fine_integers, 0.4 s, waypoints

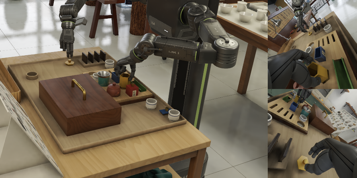R 537 -123 863, 0 0 -100, 43 90 0, 24, tips 12 21 105, 20 58 106, 5 58 105, -8 34 56, -18 33 50. L 429 217 880, 0 0 -100, -49 87 0, 35, tips 12 -15 104, 20 -63 105, 6 -63 105, -9 -35 47, -18 -35 43. Base. Camera 1219 1521 1614, -48 -75 -46, -86 50 9
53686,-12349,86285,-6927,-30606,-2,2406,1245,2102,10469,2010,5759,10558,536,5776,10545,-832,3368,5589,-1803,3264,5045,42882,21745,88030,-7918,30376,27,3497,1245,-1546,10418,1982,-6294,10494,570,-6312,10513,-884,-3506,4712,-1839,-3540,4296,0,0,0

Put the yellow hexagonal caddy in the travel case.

53681,-12342,86288,-6929,-30607,-1,2366,1252,2113,10470,2015,5771,10561,533,5728,10561,-837,3377,5621,-1783,3265,5058,42782,21793,87044,-8061,30013,45,2001,1363,-3266,10025,1887,-5384,10315,518,-5495,10264,-901,-3519,4686,-1805,-3546,4302,0,18,1
